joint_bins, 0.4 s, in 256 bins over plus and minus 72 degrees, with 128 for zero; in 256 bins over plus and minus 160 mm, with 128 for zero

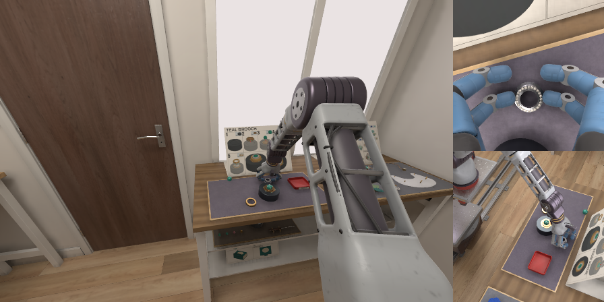R joints 14 44 91 0 22 90, 1005 -173 817, 39 -9 -92, -24 -97 0, 31, tips 18 -26 130, 18 21 129, -18 25 130, -18 -25 130. Torso joints 328. Camera 329 175 1332, 89 -14 -43, -16 -99 0

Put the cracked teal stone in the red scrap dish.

128 128 128 128 128 128 97 128 127 128 128 130 128 128 130 128 128 126 128 128
